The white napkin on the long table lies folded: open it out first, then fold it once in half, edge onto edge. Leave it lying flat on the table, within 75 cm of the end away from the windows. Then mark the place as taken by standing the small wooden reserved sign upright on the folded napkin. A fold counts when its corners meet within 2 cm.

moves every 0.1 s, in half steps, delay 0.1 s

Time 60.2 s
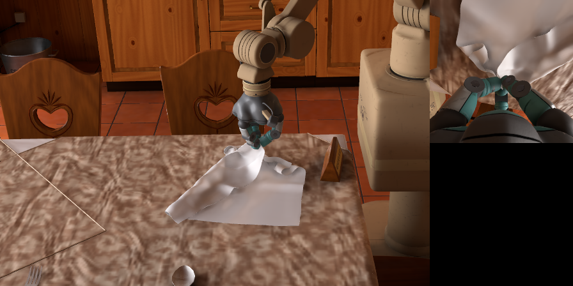C528 R518683602501600500403501526000t500490614i508504618m490506616e586576661

R485468511497522484500
R478466516496528482500
R472464518496530480500
R467466522495532479500
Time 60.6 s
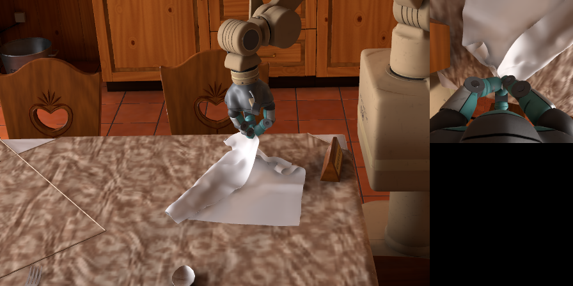C528 R514676604512599497410512541000t500490614i508504618m490506616e584576664

R466470524494532477500
R462476525495532479500i478487475
R460480526495532479500
R461484528493530479500
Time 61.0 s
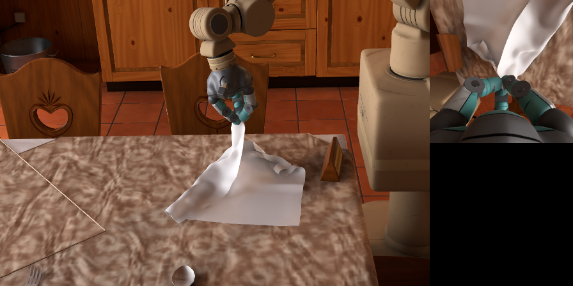C528 R506669609528595488427529562000t500490614i508505618m490506616e576580668

R459488529493530479500
R457492529495532479500
R457496529495532479500
R459500529495532479500
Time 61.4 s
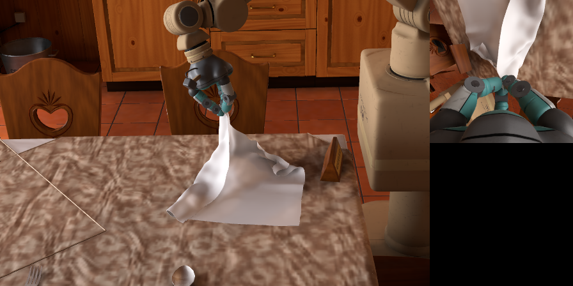C528 R496667615538589476450542575000t500490614i508505618m490506616e568587672

R459502529495532479500
R459506529495532479500
R459510529495530479500
R459512529495530479500
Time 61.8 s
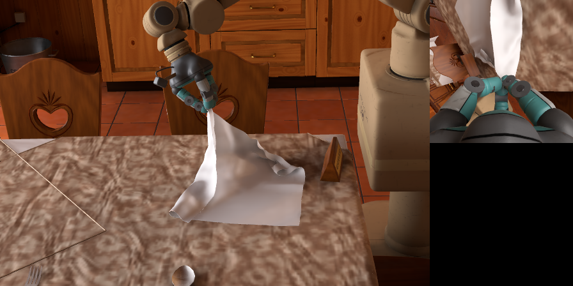C528 R487668621545581463476551583000t500490614i508505618m491505616e559595676

R461516528495532479500
R463518527495532479500
R462520525495532479500
R464524525496530480500
